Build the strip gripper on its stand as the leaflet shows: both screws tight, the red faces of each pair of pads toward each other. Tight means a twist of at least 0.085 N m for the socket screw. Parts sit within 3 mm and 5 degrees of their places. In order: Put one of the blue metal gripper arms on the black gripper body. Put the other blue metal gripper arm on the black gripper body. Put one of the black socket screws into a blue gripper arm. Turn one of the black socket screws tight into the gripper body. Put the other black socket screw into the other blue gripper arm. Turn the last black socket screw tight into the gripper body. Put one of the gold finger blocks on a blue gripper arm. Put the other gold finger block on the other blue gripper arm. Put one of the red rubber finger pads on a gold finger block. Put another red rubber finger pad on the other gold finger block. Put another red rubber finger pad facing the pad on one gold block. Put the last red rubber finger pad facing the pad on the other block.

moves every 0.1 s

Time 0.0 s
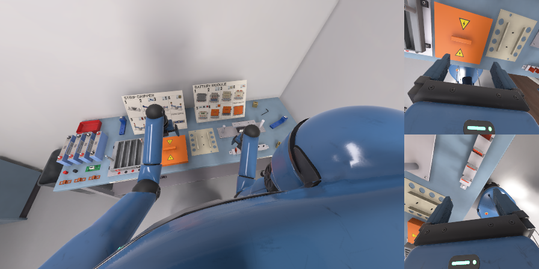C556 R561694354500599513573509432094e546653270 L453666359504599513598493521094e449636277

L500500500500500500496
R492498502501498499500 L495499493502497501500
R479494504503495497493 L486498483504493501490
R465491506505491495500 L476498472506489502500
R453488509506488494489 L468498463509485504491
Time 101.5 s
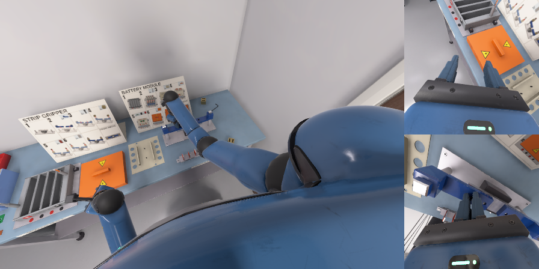C556 R462675384500600500554500584009e508627320 L385659275427567514519500598059e458649199

R501499500500532500506
R501499500500511500500
hold
hold
hold
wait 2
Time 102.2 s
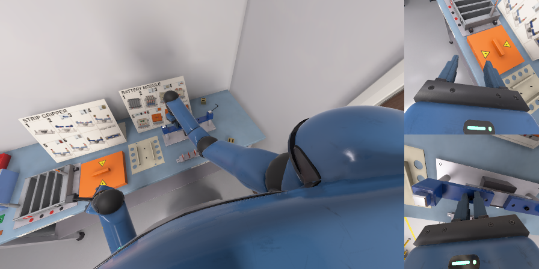C556 R462674384500600500569500572015e508627320 L385659275427567514519500598059e458649199

hold
R501500500500477500500
R501500500500454500500
R500500499500445500500
R500499499500445500500
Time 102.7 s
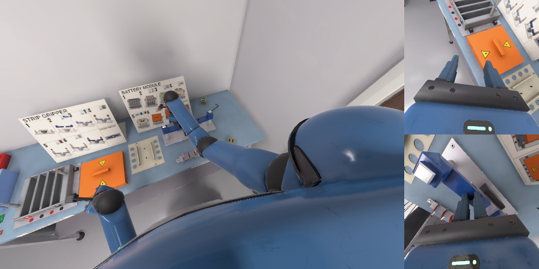C556 R462675384500600500511500599015e508627320 L385659275427567514519500598059e458649199

R500499500500445500500
R500500500500445500500
R500500500500445500500
R500500500500445500500
R500499500500445500500
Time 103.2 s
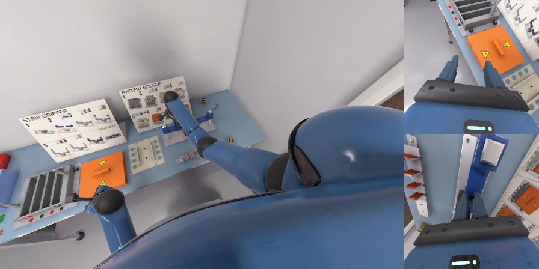C556 R462674384500600500420500559015e508627320 L385659275427567514519500598059e458649199

R500499500500445500500
R500500500500445500500
R500500500500445500500
R500500500500445500500
R500500500500445500500
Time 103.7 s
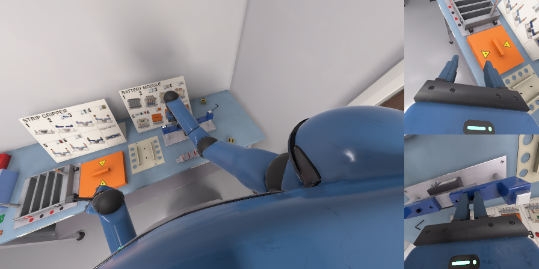C556 R462674384500600500408500460015e508627320 L385659275427567514519500598059e458649199

R500500500500444500500
R500499500500444499500
R500499500500445499500
R500500499500445500500
R501500499500445500500
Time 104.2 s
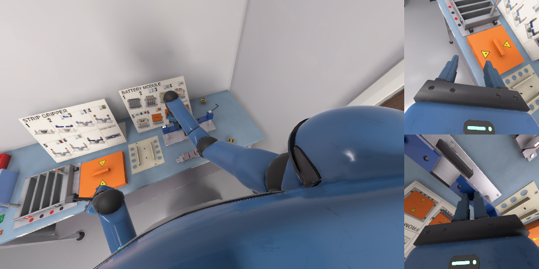C556 R462675384500600500489500401015e508627320 L385659275427567514519500598059e458649199

R501500500500445500500
R500499500500445500500
R500499500500445500500
R500500500500445500500
R500500500500445500500
